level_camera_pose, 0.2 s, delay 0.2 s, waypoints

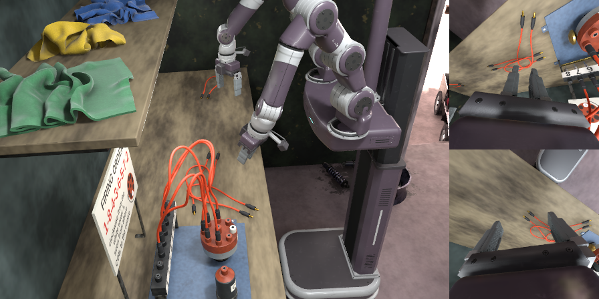R -26 726 1430, 0 100 0, 66 0 -75, 94. L 21 760 1009, -31 92 24, -63 -1 -78, 24. Base. Camera 1831, -3 58 81, 100 6 0
R494682608500600500566500425094 L505690502469592524437499422024 B500500500

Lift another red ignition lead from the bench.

R493682607 L505690502468591525438500421024 B501369501
